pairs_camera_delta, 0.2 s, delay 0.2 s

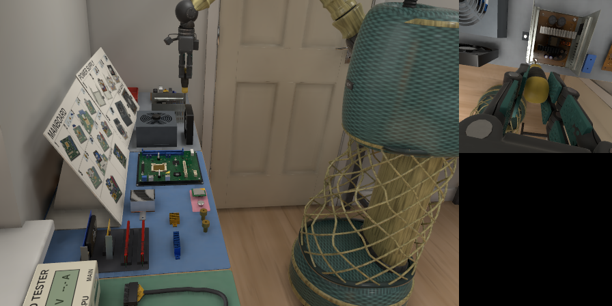R -177 -325 1554, -7 89 45, -4 -46 89, 28. Base. Camera 638, 7 -89 -45

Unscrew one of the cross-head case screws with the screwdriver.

position x=-1 y=-3 z=+0 rotation rx=-3.6 ry=+46.5 rz=+23.9 grip=-28 | base forward=+0 left=+0 turn_left=+0.0
